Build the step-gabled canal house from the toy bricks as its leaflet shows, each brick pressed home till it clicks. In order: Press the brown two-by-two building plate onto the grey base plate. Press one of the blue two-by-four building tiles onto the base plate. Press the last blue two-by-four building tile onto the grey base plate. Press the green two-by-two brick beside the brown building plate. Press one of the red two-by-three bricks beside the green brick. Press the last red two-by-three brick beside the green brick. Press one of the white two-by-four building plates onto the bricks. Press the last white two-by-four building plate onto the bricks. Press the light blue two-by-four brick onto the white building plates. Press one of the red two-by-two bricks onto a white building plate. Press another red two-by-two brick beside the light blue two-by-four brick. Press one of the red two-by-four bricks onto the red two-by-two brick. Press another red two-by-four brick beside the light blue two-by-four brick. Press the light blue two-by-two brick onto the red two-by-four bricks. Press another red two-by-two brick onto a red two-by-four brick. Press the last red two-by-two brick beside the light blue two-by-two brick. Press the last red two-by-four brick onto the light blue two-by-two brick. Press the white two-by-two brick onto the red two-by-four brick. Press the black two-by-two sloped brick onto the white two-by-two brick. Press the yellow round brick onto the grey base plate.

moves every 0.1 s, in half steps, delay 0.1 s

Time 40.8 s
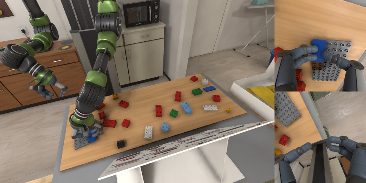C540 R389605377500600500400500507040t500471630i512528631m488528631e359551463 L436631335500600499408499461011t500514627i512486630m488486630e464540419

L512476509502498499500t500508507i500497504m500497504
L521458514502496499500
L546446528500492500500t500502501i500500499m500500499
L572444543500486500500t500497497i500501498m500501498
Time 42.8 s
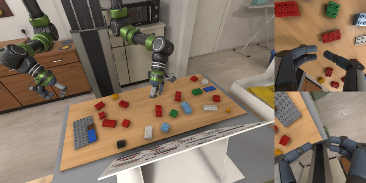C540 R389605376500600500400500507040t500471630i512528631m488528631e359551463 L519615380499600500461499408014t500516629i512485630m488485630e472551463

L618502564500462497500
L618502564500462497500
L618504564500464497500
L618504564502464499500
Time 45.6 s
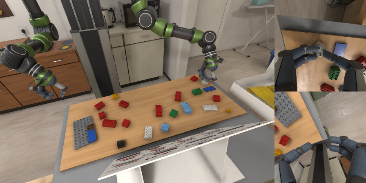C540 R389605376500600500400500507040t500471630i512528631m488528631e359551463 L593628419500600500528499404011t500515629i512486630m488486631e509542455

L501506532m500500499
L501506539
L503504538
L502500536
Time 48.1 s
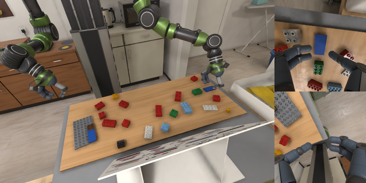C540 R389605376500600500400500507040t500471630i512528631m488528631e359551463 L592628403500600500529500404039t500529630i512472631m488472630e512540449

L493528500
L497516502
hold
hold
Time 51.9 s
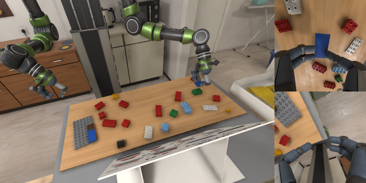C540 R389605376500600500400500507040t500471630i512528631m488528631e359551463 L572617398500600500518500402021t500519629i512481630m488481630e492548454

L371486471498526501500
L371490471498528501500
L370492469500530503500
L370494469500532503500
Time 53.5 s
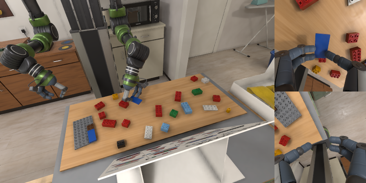C540 R389605376500600500400500507040t500471630i512528631m488528631e359551463 L479617375498600500437499422021t500519629i512481630m488481630e469551471

L372514468497538502500
L373516470500536503500
L372516468500536503500
L372518468500534503500
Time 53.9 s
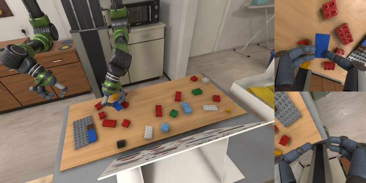C540 R389605376500600500400500507040t500471630i512528631m488528631e359551463 L459619370498600500423498437021t500519629i512481630m488481630e470551466

L375518469497532502500
L384520472497528502500
L398520474498522504500
L424522482500516503500
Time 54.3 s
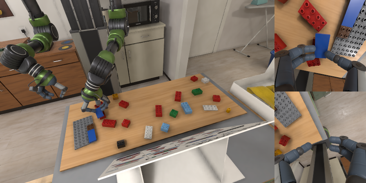C540 R389605376500600500400500507040t500471630i512528631m488528631e359551463 L435623364497600500411498455021t500519629i512481630m488481630e468551453

L449520488500510503500
L474514495
L489506498498502501500
hold
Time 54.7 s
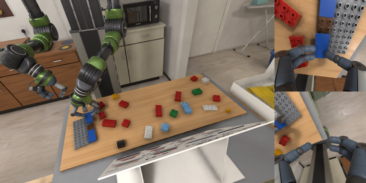C540 R389605376500600500400500507040t500471630i512528631m488528631e359551463 L426627361496600500408497460021t500519629i512481630m488481630e466550449

L501498502
hold
hold
hold
L501500502
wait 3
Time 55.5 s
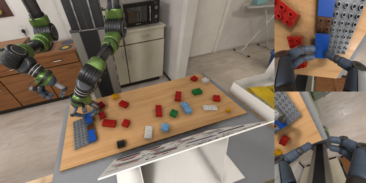C540 R389605376500600500400500507040t500471630i512528631m488528631e359551463 L426627361496600500408496460021t500519629i512481630m488481630e466550449

L501514502
L498526501
L496524498
L498510497498502501500
L502502499
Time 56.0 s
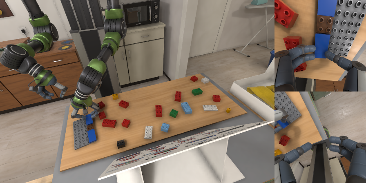C540 R389605376500600500400500507040t500471630i512528631m488528631e359551463 L426630361496600500408496460021t500519629i512481630m488481631e466550448

L506500501
L502500503
L501500504
L500502503
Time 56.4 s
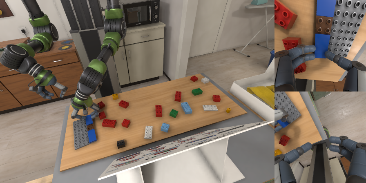C540 R389605376500600500400500507040t500471630i512528631m488528631e359551463 L426630361496600499408496461021t500519629i512481630m488481631e466550448

L500504503t500496498i500503500
Lt500499500i500501500m500501500
L500500503t500501500i500499500m500499500
Lt500502500i500498500m500498500
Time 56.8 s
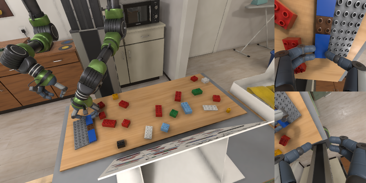C540 R389605376500600500400500507040t500471630i512528631m488528631e359551463 L426630361496600499408496461021t500519629i512481630m488481630e466550448

L500498500502500499500t500504500i500496500m500496500
L502492489501500494500t500505500i500495500m500495500
L503486478501500492500t500507501i500495500m500495500
L504486479m500496500
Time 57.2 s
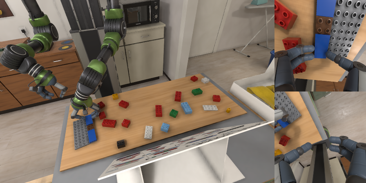C540 R389605376500600500400500507040t500471630i512528631m488528631e359551463 L426630360497600500408497461028t500522629i512478630m488478631e466550447

hold
hold
L501498502499500498500t500496500i500504500m500504500
Lt500491500i500508500m500508500
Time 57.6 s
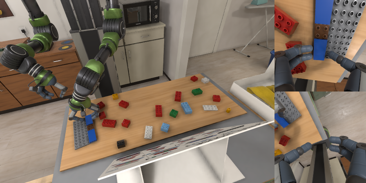C540 R389605376500600500400500507040t500471630i512528631m488528631e359551463 L427628357500600500408500461036t500527629i512474630m488474631e465549445

L500500503t500498499i500502499m500502499
Lt500498500i500502500m500503500
Lt500495500i500505500m500505500
Lt500496501i500504501m500505501
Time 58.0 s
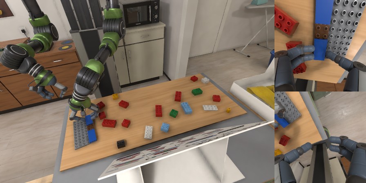C540 R389605376500600500400500507040t500471630i512528631m488528631e359551463 L427629357500600500408500461027t500522629i512479630m488479630e465549445

Lt500495500i500505500m500505500
Lt500499500i500501500m500501500
Lt500496498i500503499m500503499
Lt500499500i500501500m500501500
Lt500497499i500502499m500503499
Lt500501501i500499500m500500501
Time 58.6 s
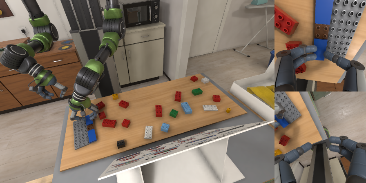C540 R389605376500600500400500507040t500471630i512528631m488528631e359551463 L427629357500600500408500461014t500516629i512484631m488485631e465549445

Lt500500501i500500501m500500501
Li500500501m500499500
hold
L501502502
L501508502
L501516502
L500524503
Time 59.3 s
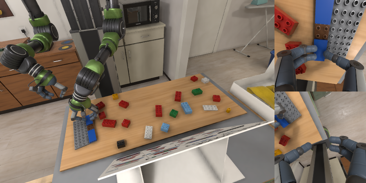C540 R389605376500600500400500507040t500471630i512528631m488528631e359551463 L427630357500600500408500461014t500515629i512485631m488485630e465549444

L502530503
L504536505t500502501m500500501
L504534505
Lt500503503
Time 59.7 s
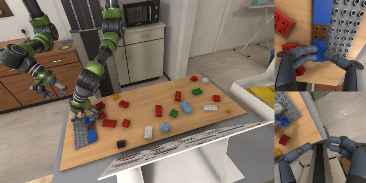C540 R389605377500600500400500507040t500471630i512528631m488528631e359551463 L426631357500600499408499461012t500514626i512485629m488485629e465549443

Lt500502502i500500501
Lt500500502i500501501m500501501
Lt500498500i500503500m500502500
L504526505t500498501
L505510506t500503503i500498502m500498502
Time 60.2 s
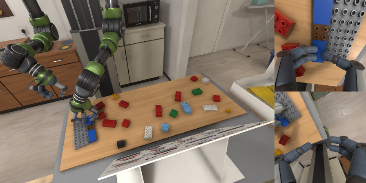C540 R389605377500600500400500507040t500471630i512528631m488528631e359551463 L426631357500600499408499461008t500512625i512487627m488486627e464549443

L505490506t500512505i500490504m500490504
L505470506t500517505i500485504m500485504
L501452504t500517504i500485503m500486503
L500442503
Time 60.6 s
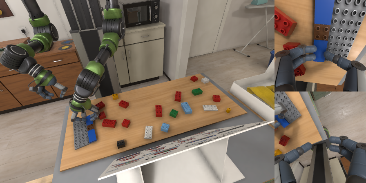C540 R389605376500600500400500507040t500471630i512528631m488528631e359551463 L427630357500600500408500461023t500520628i512481630m488480630e465549444

L501444504t500504500i500496500m500497500
L500462503
L501482502t500499500
hold
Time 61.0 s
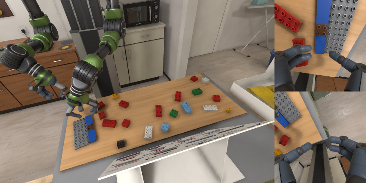C540 R389605376500600500400500507040t500471630i512528631m488528631e359551463 L427621358500600499408500461041t500530629i512472631m488472631e465550447

hold
hold
L500498503
R500498503
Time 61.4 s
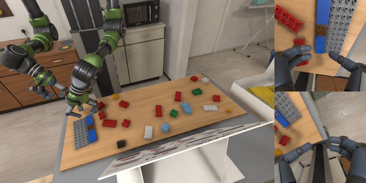C540 R389605376500600500400500507040t500471630i512528631m488528631e359551463 L427620357500600500408500461040t500529630i512472631m488472631e465550447

Re500510497 Le500510500
Re500520497 L500498503e501520502
R501498502e500530497 Le501530502
Re500536497 Le501538502
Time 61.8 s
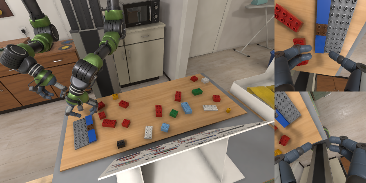C540 R389605376500600500400500507040t500471630i512528631m488528631e359553463 L427620358500600500408500461040t500529630i512472631m488472631e466552447

Re501542494 Le501542502
Re501548494 L501498502e501548502
Re501550492 Le500550500
Re502552489 Le500550500
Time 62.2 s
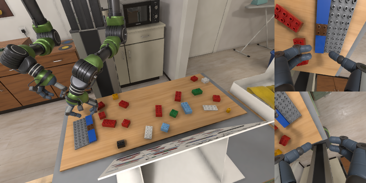C540 R389605376500600500400500507040t500471630i512528631m488528631e359559462 L427620358500600500408500461040t500529630i512472631m488472631e466558448

Re502552489 Le500550497
Re502550489 Le499548496
Re502546489 Le499544496
Re502540489 Le499538496
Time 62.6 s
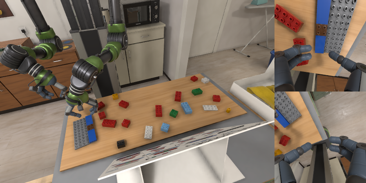C540 R389605376500600500400500507040t500471630i512528631m488528631e359570461 L427620358500600500408500461040t500529630i512472631m488472631e466569448

R501500502e502532489 Le499530496
Re501524492 L501500502
R500502503
L500502503
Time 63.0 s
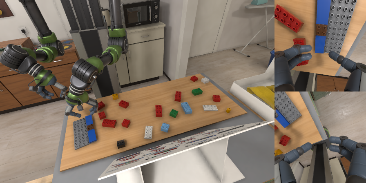C540 R389605376500600500400500507040t500471630i512528631m488528631e360574459 L427620357500600500408500461040t500529630i512472631m488472631e466573447

R500500503
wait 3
Lt500505505i500496505m500495505
Lt500519514i500482513m500482513
Lt500535516i500466516m500466516
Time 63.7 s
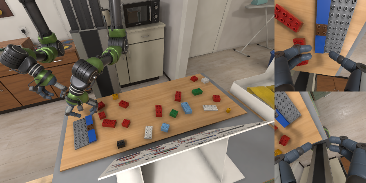C540 R389605376500600500400500507040t500471630i512528631m488528631e360575459 L427620358500600500408500461041t500530630i512471632m488471632e466573447

Lt500539511i500462511m500462511
Li500475504m500475504
Li500487500m500487500
Lt500505499i500494499m500494499
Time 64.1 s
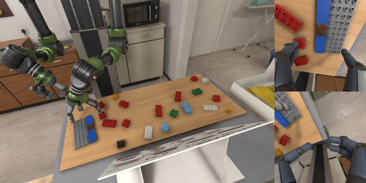C540 R389605376500600500400500507040t500471630i512528631m488528631e360575459 L427620358500600500408500461125t500572646i512430648m488430647e466573447

hold
L503498500t500498499i500502499m500503499
L521496502500496500500t500489500i500512500m500512500
L542494503500494500500t500489500
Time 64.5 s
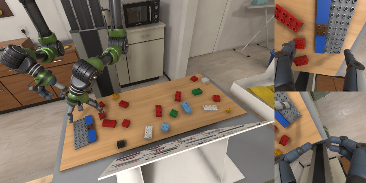C540 R389605376500600500400500507040t500471630i512528631m488528631e360575459 L427620357500600500408500461126t500573646i512428647m488429647e466573447

L572494503500488500500t500489500i500511500m500511500
L595492504500486500500t500490499i500510499m500511499
L614494505502482499500t500489500i500511500m500511500
L624494505502480499500t500489500i500511500m500512500
